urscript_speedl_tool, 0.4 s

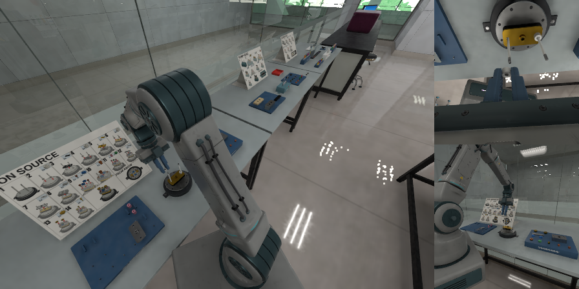R -218 532 389, 29 93 -23, 62 0 78, 12. Base. Camera 698, 0 71 70, 100 0 0

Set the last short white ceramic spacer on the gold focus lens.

speedl(in_tool([0.004, 0.011, 0.017, 0.00, 0.01, -0.02]), a=5)
rq_move(236)
set_base([0.000, 0.000, 0.000])
